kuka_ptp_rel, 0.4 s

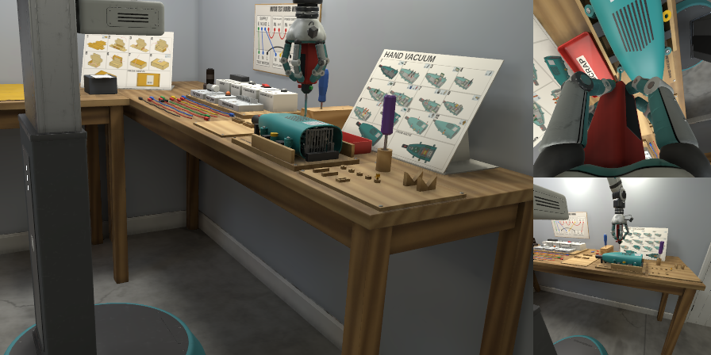R joints 23 32 112 1 35 -127, 520 -191 1044, 2 0 -100, -23 97 -1, 37, tips 0 -30 145, 21 -8 145, 17 19 145, -13 20 145, -29 -9 146. Torso joints 855. Base. Camera -278 -1450 1179, 47 84 -27, 88 -47 4

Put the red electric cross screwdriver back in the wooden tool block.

PTP_REL {A1 0.05, A2 -0.40, A3 0.36, A4 -0.20, A5 -0.04, A6 -5.68}
GRIP(22.2)
SET_index({index_x 0.3, index_y 0.4, index_z 0.9})
SET_ring({ring_x -1.4, ring_y -0.8, ring_z 0.2})
